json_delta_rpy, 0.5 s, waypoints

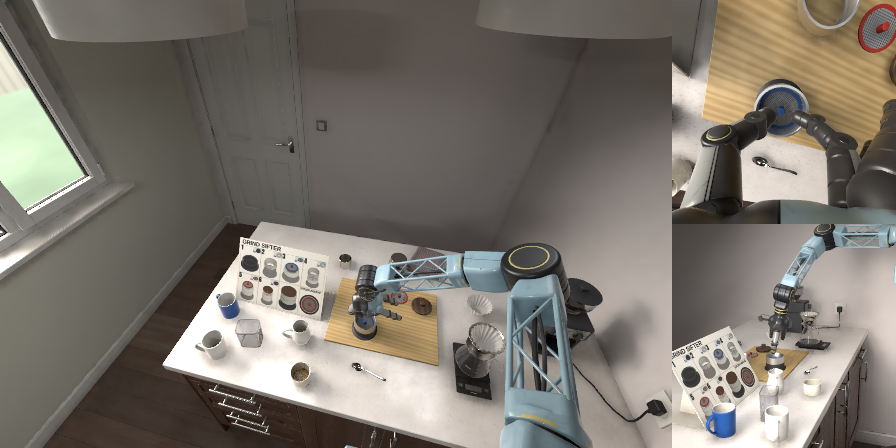R 715 232 119, 20 -1 -98, 24 -97 6, 20, tips 0 -23 176, 30 124 157, 0 21 178, -30 125 157. Base. Camera 24 220 1154, 76 15 -64, 19 -98 0

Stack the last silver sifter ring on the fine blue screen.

{"arm": {"position": {"x": 63.4, "y": -7.9, "z": 3.2}, "rotation": {"roll": 1.1, "pitch": -11.1, "yaw": -11.2}, "grip": 0.39, "thumb": {"thumb_x": 0.0, "thumb_y": -21.4, "thumb_z": 0.1}, "index": {"index_x": 0.0, "index_y": -0.2, "index_z": 0.3}, "middle": {"middle_x": 0.0, "middle_y": 21.4, "middle_z": 0.1}, "ring": {"ring_x": 0.0, "ring_y": -1.0, "ring_z": 0.6}}}
